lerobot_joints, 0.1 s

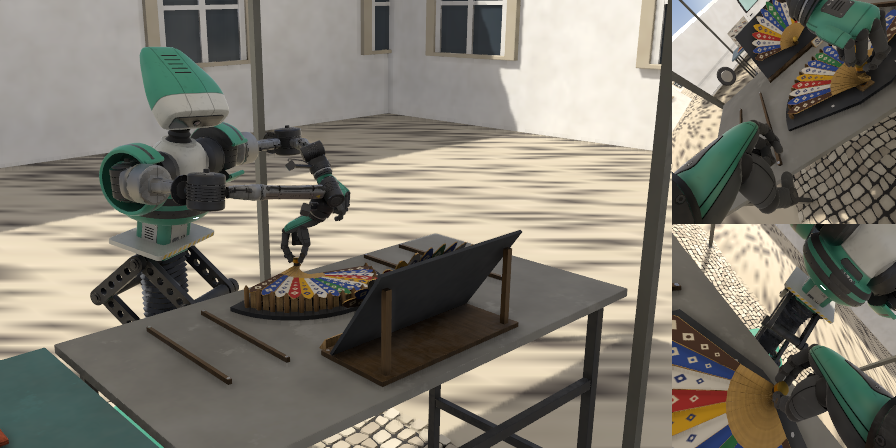R joints 103 17 -99 69 127 -105 -122, 470 -54 83, -1 0 -100, -100 8 1, 13, tips 16 34 123, 23 61 125, 6 64 125, -10 40 63, -21 39 57. L joints 90 79 -77 132 72 -62 33, 456 202 120, 0 0 -100, -91 41 0, 17, tips 17 -24 107, 17 -69 108, 7 -43 74, -10 -40 66, -21 -39 60. Torso joints 204. Base. Camera 1425 -1797 757, -41 87 -28, 90 43 -1
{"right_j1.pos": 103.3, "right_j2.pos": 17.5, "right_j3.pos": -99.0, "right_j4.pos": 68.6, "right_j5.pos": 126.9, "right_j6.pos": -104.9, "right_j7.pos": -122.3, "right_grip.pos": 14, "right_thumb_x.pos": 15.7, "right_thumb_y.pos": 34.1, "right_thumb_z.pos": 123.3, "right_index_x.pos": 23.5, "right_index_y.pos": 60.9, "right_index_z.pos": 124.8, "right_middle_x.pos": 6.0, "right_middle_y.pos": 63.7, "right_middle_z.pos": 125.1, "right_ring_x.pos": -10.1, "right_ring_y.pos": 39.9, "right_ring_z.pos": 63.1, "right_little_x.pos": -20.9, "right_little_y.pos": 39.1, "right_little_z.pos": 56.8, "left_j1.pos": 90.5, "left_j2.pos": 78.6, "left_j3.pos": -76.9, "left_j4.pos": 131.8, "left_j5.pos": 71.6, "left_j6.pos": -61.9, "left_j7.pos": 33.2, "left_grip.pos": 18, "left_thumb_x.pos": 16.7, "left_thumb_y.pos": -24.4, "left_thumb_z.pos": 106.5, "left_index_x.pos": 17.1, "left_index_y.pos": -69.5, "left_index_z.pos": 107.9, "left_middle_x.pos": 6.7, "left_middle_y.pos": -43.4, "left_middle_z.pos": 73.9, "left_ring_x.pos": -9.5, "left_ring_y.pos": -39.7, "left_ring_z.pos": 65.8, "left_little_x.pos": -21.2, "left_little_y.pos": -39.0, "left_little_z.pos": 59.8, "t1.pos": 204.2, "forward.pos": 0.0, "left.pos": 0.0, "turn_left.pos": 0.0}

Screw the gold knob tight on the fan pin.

{"right_j1.pos": 102.8, "right_j2.pos": 19.8, "right_j3.pos": -98.1, "right_j4.pos": 70.2, "right_j5.pos": 128.3, "right_j6.pos": -101.5, "right_j7.pos": -115.7, "right_grip.pos": 0, "right_thumb_x.pos": 16.6, "right_thumb_y.pos": 47.4, "right_thumb_z.pos": 118.5, "right_index_x.pos": 22.2, "right_index_y.pos": 53.2, "right_index_z.pos": 122.0, "right_middle_x.pos": 6.0, "right_middle_y.pos": 53.8, "right_middle_z.pos": 121.2, "right_ring_x.pos": -10.2, "right_ring_y.pos": 40.0, "right_ring_z.pos": 60.8, "right_little_x.pos": -19.9, "right_little_y.pos": 39.1, "right_little_z.pos": 54.8, "left_j1.pos": 90.5, "left_j2.pos": 78.5, "left_j3.pos": -76.9, "left_j4.pos": 131.8, "left_j5.pos": 71.6, "left_j6.pos": -62.0, "left_j7.pos": 33.2, "left_grip.pos": 18, "left_thumb_x.pos": 16.6, "left_thumb_y.pos": -24.3, "left_thumb_z.pos": 106.5, "left_index_x.pos": 17.1, "left_index_y.pos": -69.5, "left_index_z.pos": 107.9, "left_middle_x.pos": 6.7, "left_middle_y.pos": -43.4, "left_middle_z.pos": 74.0, "left_ring_x.pos": -9.5, "left_ring_y.pos": -39.7, "left_ring_z.pos": 65.8, "left_little_x.pos": -21.1, "left_little_y.pos": -39.0, "left_little_z.pos": 59.9, "t1.pos": 204.3, "forward.pos": 0.0, "left.pos": 0.0, "turn_left.pos": 0.0}
